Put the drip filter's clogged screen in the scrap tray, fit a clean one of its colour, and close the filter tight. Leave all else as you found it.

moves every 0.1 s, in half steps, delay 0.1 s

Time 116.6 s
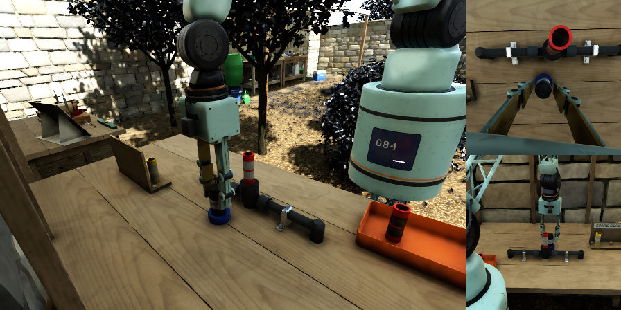C524 R486581375500600500559500419045e522384389

hold
hold
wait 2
R500482500
R500458500500498500500
R502436501500490500500
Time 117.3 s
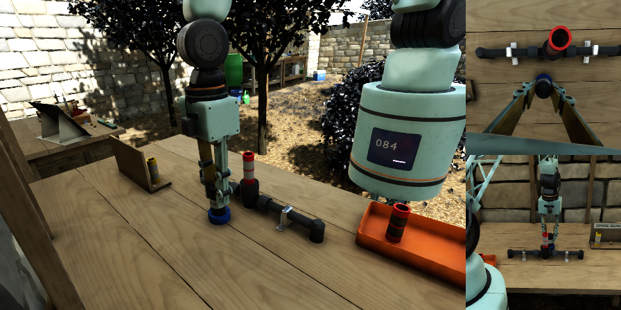C524 R486578375500600500559500420039e525381390

R502426501500480500500
R505420503501472498500
R507418503501466498500
R508418506501464498500
R512418508501464498500
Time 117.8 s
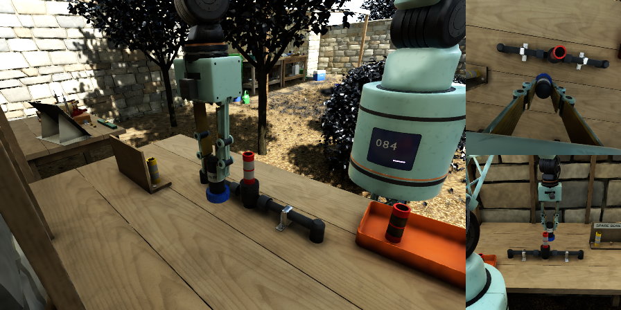C524 R487559376499600500575501434039e536368395

R519420511501462498500
R527422517501462498500
R537432524501464498500
R548448529501466498500
R556474532501470498500
